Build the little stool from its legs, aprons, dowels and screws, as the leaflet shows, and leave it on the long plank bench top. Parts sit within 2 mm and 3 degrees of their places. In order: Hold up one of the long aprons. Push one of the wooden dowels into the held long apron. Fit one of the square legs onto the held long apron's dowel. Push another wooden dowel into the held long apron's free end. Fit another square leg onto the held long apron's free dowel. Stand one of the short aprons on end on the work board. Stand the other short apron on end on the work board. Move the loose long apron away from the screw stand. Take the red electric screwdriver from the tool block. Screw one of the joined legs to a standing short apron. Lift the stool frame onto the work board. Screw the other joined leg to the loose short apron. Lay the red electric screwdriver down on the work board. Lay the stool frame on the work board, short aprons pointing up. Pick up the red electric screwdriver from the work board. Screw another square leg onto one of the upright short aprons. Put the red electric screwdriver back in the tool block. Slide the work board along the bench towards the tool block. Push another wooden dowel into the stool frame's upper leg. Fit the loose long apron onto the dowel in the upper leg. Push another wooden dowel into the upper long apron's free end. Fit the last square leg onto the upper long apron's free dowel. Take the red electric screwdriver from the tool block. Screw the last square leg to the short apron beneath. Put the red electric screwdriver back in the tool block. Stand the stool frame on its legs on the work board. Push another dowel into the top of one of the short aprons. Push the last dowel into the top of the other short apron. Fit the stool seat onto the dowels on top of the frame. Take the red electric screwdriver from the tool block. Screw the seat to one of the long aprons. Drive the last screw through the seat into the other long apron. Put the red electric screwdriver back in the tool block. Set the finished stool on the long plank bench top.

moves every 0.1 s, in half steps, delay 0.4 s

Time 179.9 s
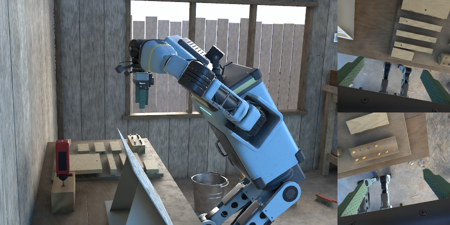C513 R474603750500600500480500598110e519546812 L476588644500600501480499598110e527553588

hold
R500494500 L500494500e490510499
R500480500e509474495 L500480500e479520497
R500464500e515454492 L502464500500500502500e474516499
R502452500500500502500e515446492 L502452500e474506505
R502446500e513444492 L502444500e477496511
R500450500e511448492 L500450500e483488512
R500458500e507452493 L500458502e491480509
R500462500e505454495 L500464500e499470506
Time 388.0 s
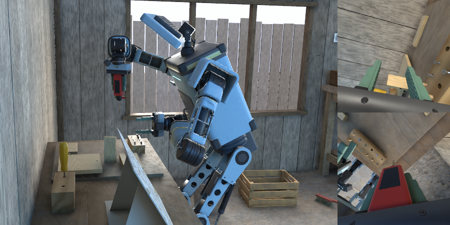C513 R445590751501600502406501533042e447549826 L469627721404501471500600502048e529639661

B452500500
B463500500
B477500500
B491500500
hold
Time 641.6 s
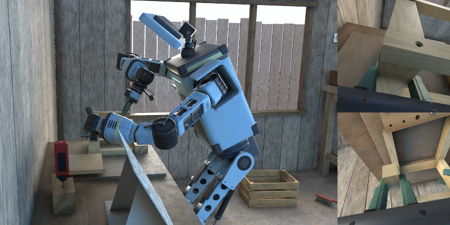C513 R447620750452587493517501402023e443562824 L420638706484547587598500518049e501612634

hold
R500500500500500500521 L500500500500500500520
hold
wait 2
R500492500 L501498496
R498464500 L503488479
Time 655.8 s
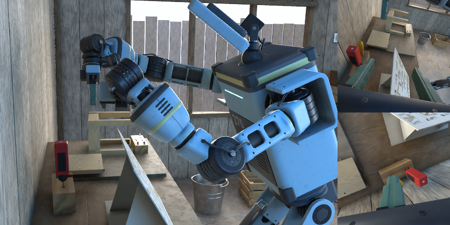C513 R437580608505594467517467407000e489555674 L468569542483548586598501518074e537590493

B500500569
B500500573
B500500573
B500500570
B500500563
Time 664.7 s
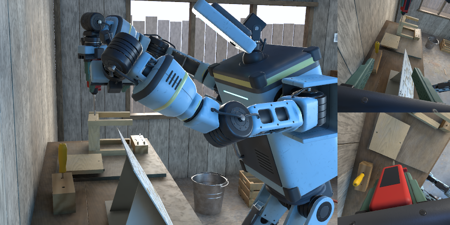C513 R433563647500600501568500573042e491536688 L461554525475548584596501528074e537569495

B500497500
B501494501
B501492500
B501489500
B501486499
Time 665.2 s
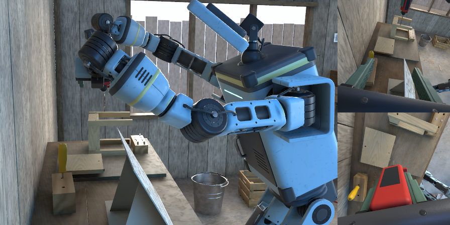C513 R438563664500600501576500566042e500536699 L453554540484548586598501518074e526569502

B501483500
B502481500
B502478500
B502476500
B502473500
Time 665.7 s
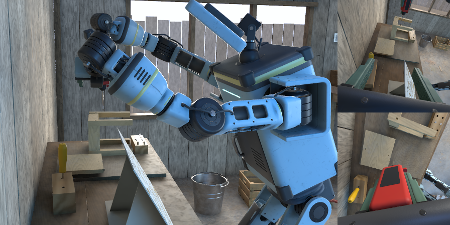C513 R436563668500600501575500566042e498536703 L451554544483548586598501518074e525569507

B503471500
B503469500
B503468500
B503466500
B503465500
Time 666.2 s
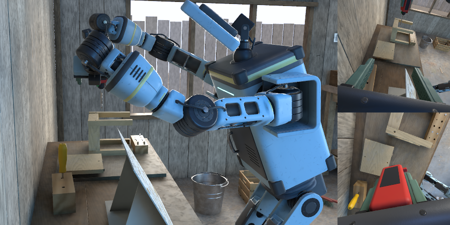C513 R432563679500600501575500566042e495536715 L448554556483548586598501518074e521569518

B504464500
B504462500
B504461500
B503460500
B503460499
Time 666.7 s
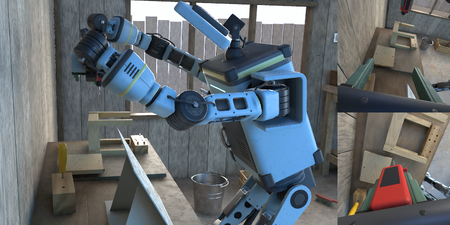C513 R427563696500600501575500566042e490536732 L442554573483548586598501518074e516569535

B504460500
B504460500
B504460500
B504460500
B503461500
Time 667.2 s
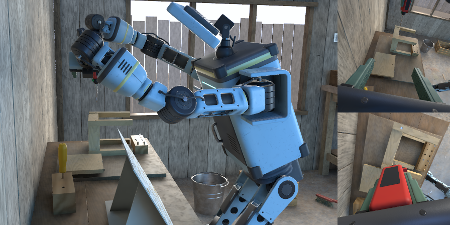C513 R421563717500600501575500566042e483536752 L436554593484548586598501518074e509569555

B503461500
B503462500
B504464500
B504465500
B503466500
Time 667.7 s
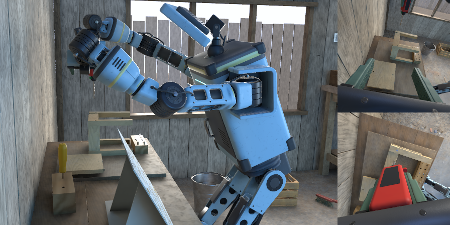C513 R414563737500600501575500566042e477536773 L429554614484548586598501518074e503569576

B503468500
B503470500
B502472500
B502474500
B502477500
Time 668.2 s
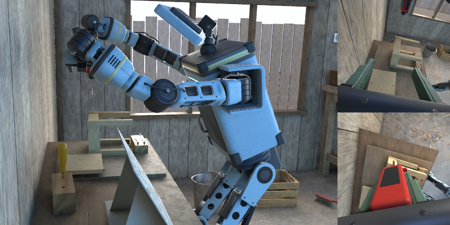C513 R408563756500600501575500566042e471536791 L423554632484548586598501518074e497569594

B502479500
B502481500
B502484500
B501487500
B501490500
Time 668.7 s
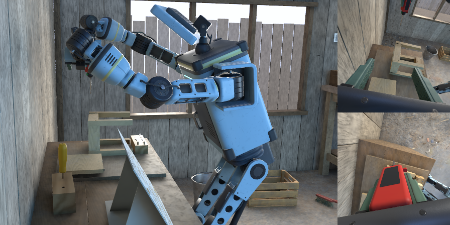C513 R404563770500600501575500566042e466536805 L419554646484548586598501518074e492569609

B501492500
B500495500
hold
hold
hold
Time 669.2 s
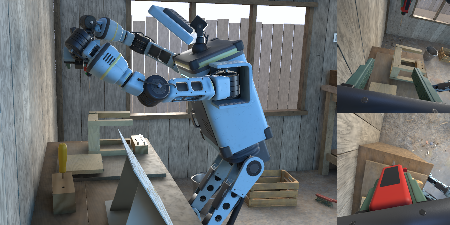C513 R401563778500600501575500566042e464536814 L417554654484548586598501518074e490569617

hold
hold
hold
hold
hold
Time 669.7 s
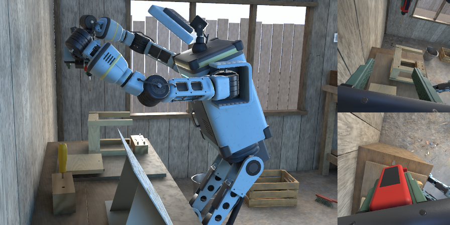C513 R401563779500600501575500566042e464536814 L417554655484548586598501518074e490569617

R524496481e509488509 L504536516
R549494461e519482520 L507574535
R573492444e519482522 L510604547
R586490434e517486518 L513608551500502500500
R593492427e513486510 L513614553
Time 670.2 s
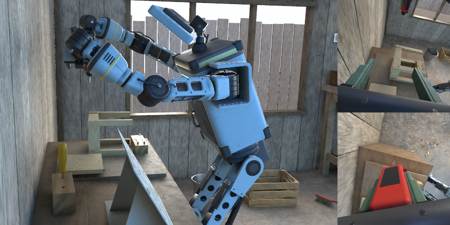C513 R402563779500600501576500565042e464536814 L416554655483548586598501518074e490569617

R595500427e508488503 L513616553
R593510427e506490499 L513616553502502498500
R591524429500498500500e501492494 L511614553
R588542432e495500491 L511614553
R582558435e490504485 L511614553
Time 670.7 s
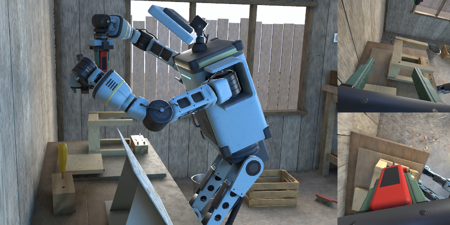C513 R423562762499600501575500566042e468532819 L419583669484548586598501518074e494591617

R578568437498500498500e487506480 L505614552
R577570439e482510474 L501608550
R575572442e475518465 L497586541
R573574442 L496562529
R564580449 L496534515
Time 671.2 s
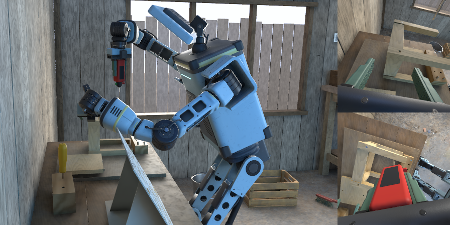C513 R446573744499600501575500566042e467530817 L422613683485548587599500517074e501611622

R551580461
R531572478
R511556492e488522487
R502530498e495510495
R500508500e500500498
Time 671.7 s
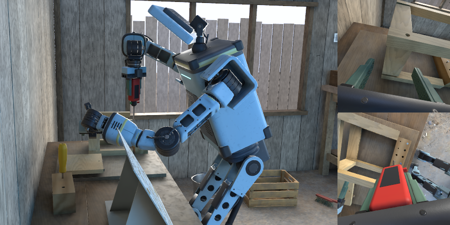C513 R465596728499600501575500566042e460536805 L422631691485548587599500517074e504619628

R500498500498498500500
R500498500
hold
L500500502
hold
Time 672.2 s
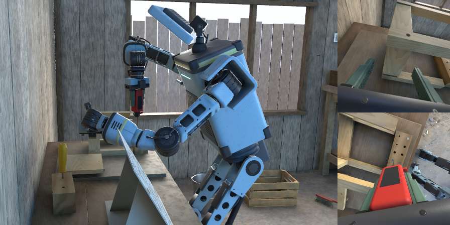C513 R466603727500600501575500566042e459539803 L422630691485548586599500517074e504619628

hold
R500498498
hold
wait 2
R499510496502500500500
R497522492
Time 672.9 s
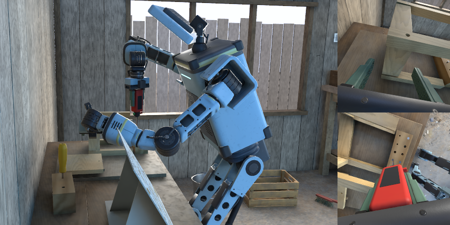C513 R466604727500600500574500567042e459539803 L422631691485548587599500517074e504619628

R497524494502500502500
R500518498
R502508500
hold
R500498500
hold
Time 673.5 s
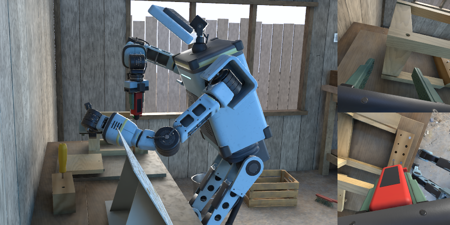C513 R466608726499600502574500567042e457541800 L422631691485548587599500517074e504619628

hold
R500500498
R500504498
R500508500
R500508500
R502508500
hold
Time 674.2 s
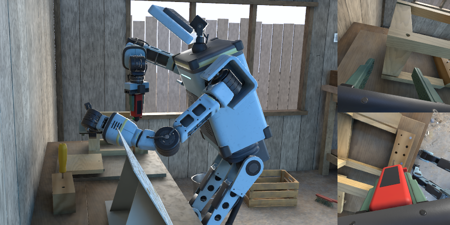C513 R466609726499600502574500567042e457541800 L422631691485548587599500517074e504619628

hold
R500508502
hold
hold
hold
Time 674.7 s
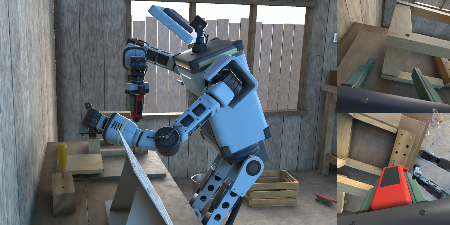C513 R466609725499600501574500567042e457542800 L422631691485548587599500517074e504619628

hold
hold
hold
hold
hold
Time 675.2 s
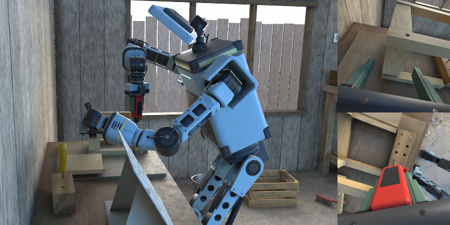C513 R466610725499600501574500567042e457542800 L422631691485548587599500517074e504619628

hold
hold
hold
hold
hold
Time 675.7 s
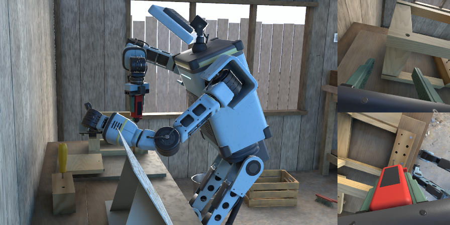C513 R466610725499600501574500567042e457542800 L422631691485548587599500517074e504619628

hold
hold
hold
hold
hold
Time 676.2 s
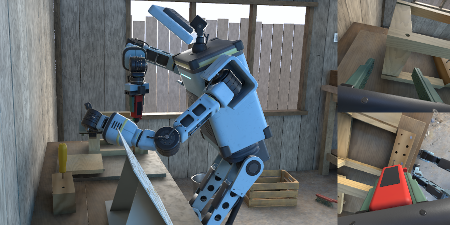C513 R466610725499600501574500567042e457542800 L422631691485548587599500517074e504619628

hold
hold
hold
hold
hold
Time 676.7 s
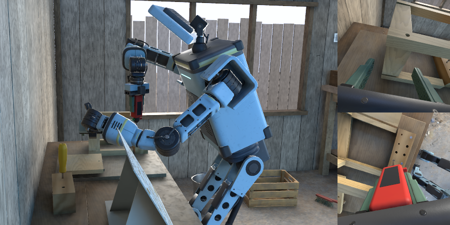C513 R466610725499600502574500567042e457542800 L422631691485548587599500517074e504619628

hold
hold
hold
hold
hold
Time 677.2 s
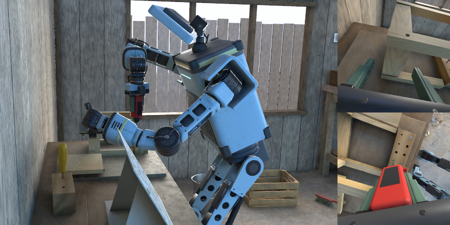C513 R466610725499600501574500567042e457542800 L422631691485548587599500517074e504619628

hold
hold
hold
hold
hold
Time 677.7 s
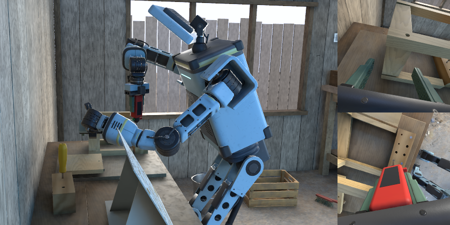C513 R466610725499600501574500567042e457542800 L422631691485548587599500517074e504619628

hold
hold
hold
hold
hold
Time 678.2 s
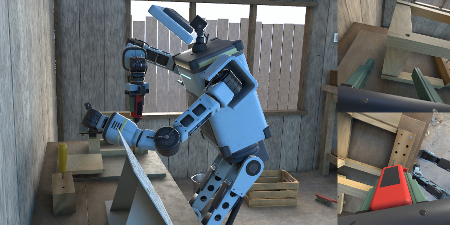C513 R466610725499600501574500567042e457542800 L422631691485548587599500517074e504619628

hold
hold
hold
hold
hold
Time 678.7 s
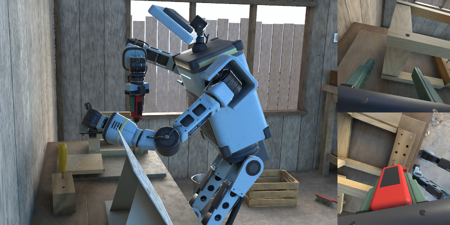C513 R466610725499600501574500567042e457542800 L422631691485548587599500517074e504619628

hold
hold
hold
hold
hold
